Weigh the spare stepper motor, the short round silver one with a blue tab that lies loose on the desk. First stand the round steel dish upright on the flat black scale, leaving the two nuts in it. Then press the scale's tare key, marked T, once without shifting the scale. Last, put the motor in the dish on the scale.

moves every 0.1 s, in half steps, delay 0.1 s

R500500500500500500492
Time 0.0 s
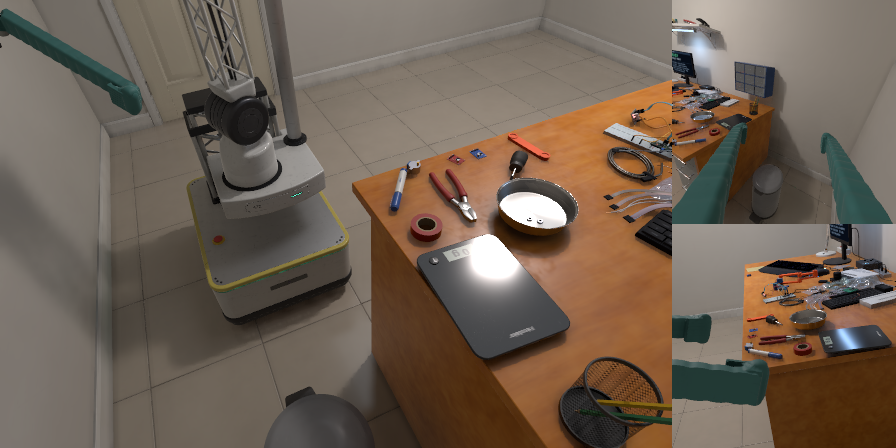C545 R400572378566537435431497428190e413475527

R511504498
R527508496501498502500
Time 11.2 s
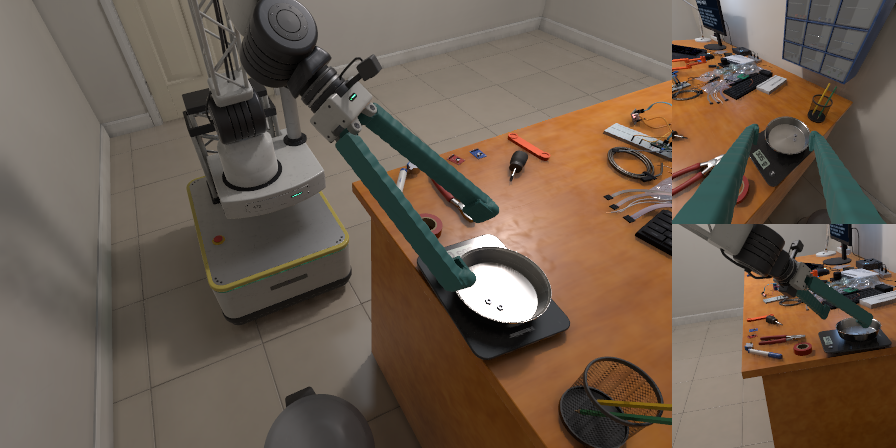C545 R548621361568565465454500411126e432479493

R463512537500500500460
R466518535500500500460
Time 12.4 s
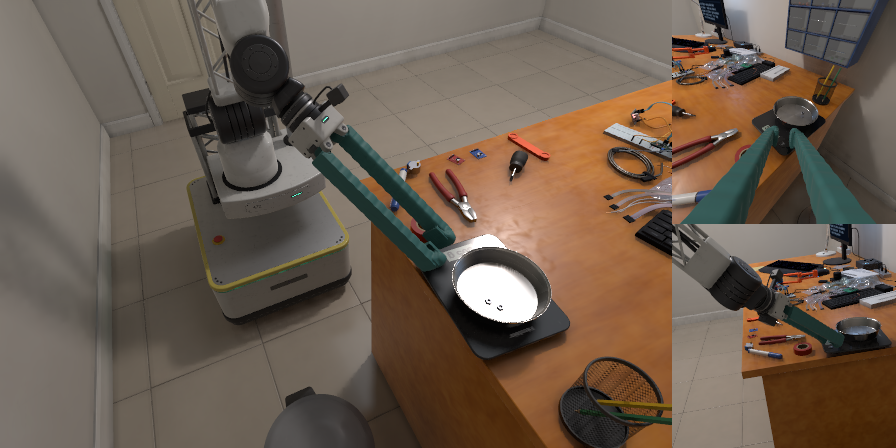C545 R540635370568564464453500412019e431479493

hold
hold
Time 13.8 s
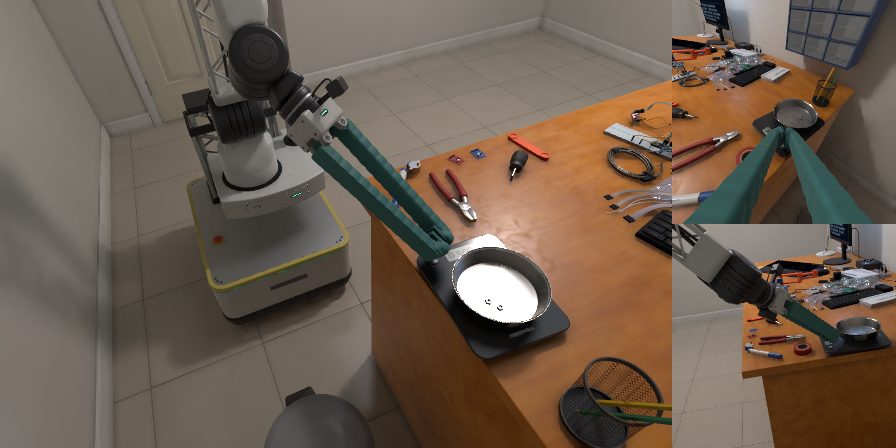C545 R539631370568565465454500411000e430478495

hold
hold
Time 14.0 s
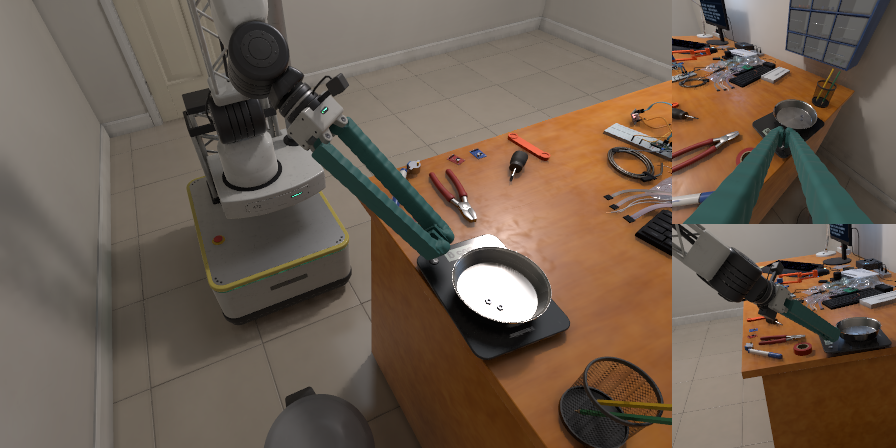C545 R539631370568565465454500411000e430478496

R500496517500496500540
R497494538500488500540
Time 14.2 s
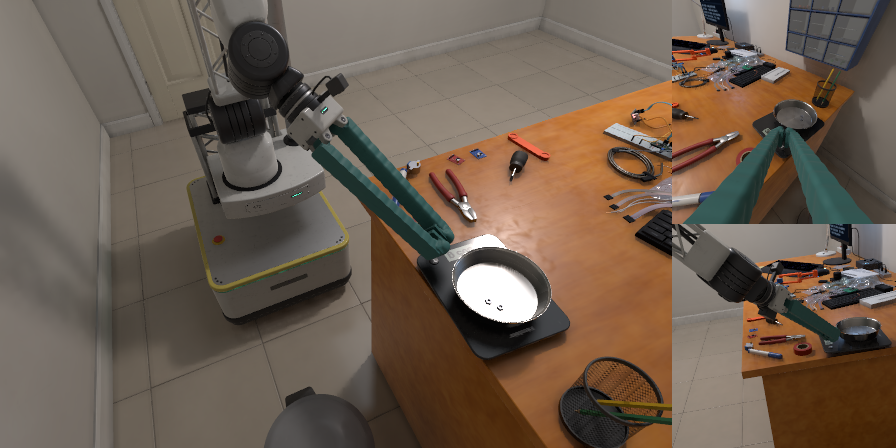C545 R539631371568565466455500411000e429478497

R494492562500482500540
R495490581501476502540
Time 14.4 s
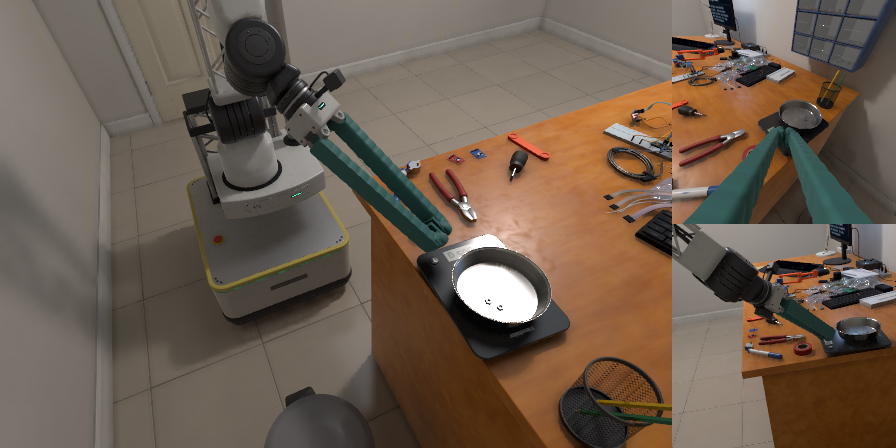C545 R539630377570564469460500408001e428478499

R494488598502470503540
R491490605502466503537
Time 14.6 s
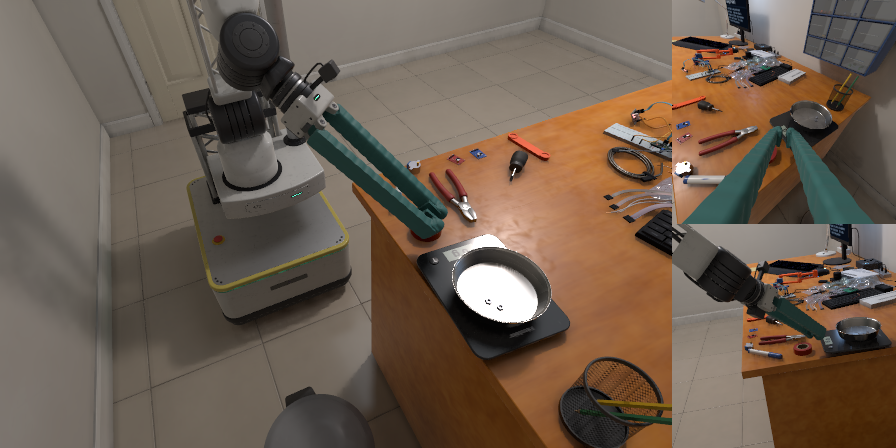C545 R539629387572565476470499405017e426477504

R491488608502466503500
R494486608502466503500
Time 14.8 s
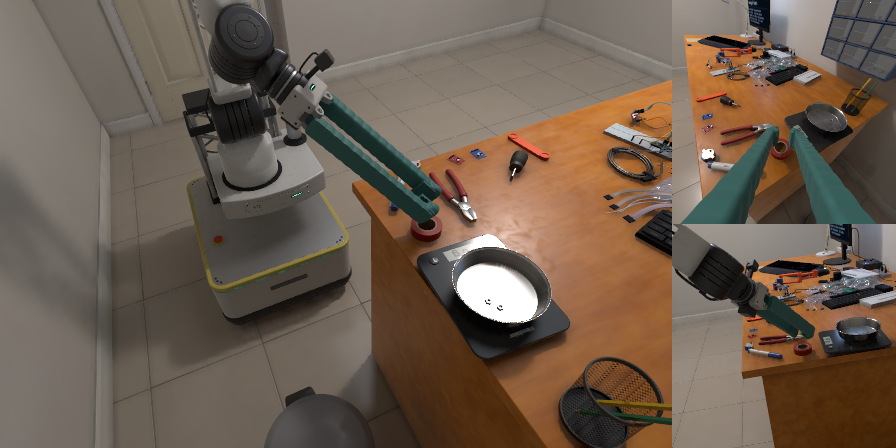C545 R538627399574566484481498402035e424476508

R494488608502464503500
R492488609503464505500
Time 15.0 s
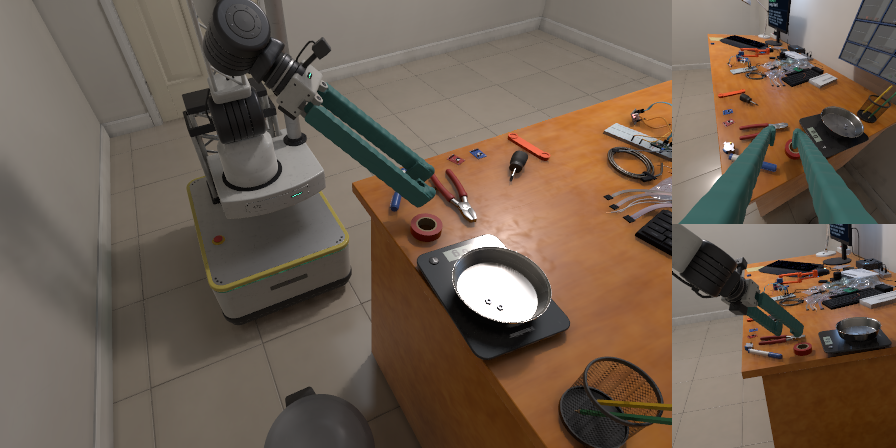C545 R537626408574566490489498401046e423476510

R492488609505464504500
R494490608504466502500
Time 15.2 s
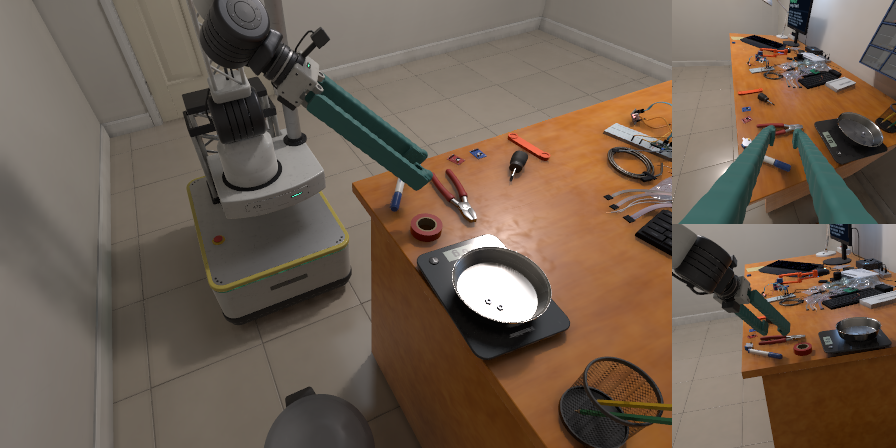C545 R536624422573568502504498400046e421475516

R495498600504468502500
R499504590502472503500
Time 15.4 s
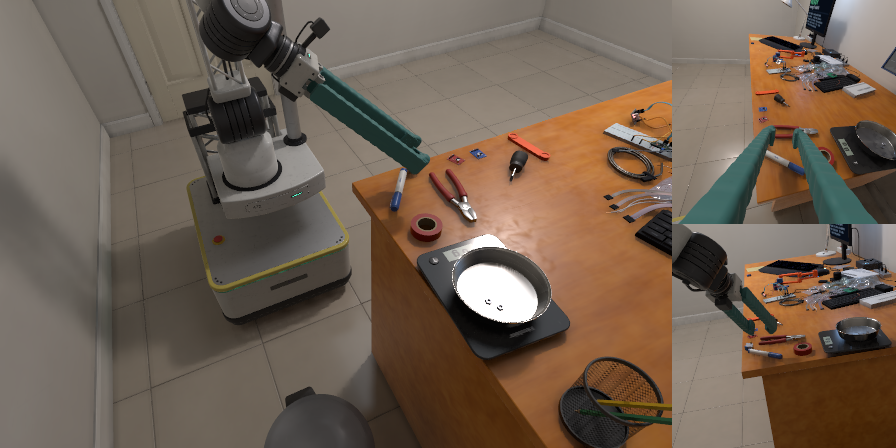C545 R536624433572568509515498401046e420475518

R502512567504480502500
R504516545504488502500
